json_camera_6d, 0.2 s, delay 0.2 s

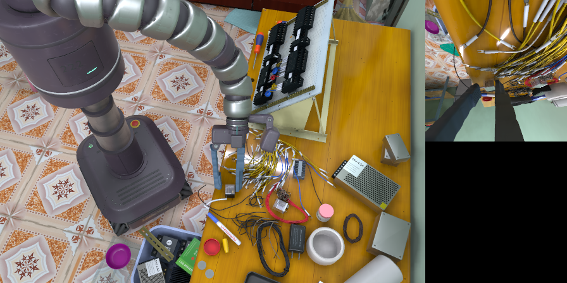R 69 133 1126, -1 96 30, 100 2 -6, 40. Camera 1076, -4 -49 -87
{"arm": {"position": [0.069, 0.133, 1.126], "rotation": [0.066, -0.295, 0.953, 0.998, 0.025, -0.062], "gripper": 0.040}}

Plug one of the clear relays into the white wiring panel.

{"arm": {"position": [0.069, 0.132, 1.126], "rotation": [0.066, -0.295, 0.953, 0.998, 0.025, -0.062], "gripper": 0.000}}
